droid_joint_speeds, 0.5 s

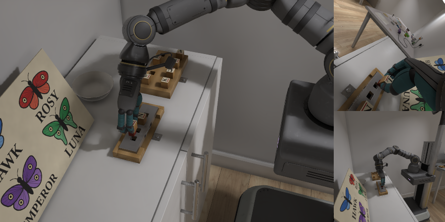R joints 26 64 73 79 -30 55 -57, 511 234 75, 0 1 -100, -1 100 1, 15, tips 13 25 104, 17 53 105, 3 53 105. Torso joints 478. Base. Camera 229 804 728, 23 -68 -70, -95 -32 -1

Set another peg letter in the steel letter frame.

[-0.04, 0.01, -0.03, -0.01, -0.03, 0.02, -0.03, 0.99, 0.000, 0.000, 0.000, 0.000, 0.000, 0.000, 0.000, 0.000, 0.000, 0.000, 0.000, 0.000, 0.000]
